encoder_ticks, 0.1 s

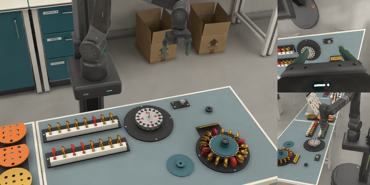R joints -61 19 83 0 78 61, 326 353 278, 0 0 -100, 0 100 0, 105. Torso joints 484. Base. Camera 1701 -256 1313, -72 23 -65, 27 96 3
1349,2268,2992,2048,2934,2747,105,484,0,0,2048

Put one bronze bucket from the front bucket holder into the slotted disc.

1408,2232,3037,2047,2925,2688,65,484,0,0,2048
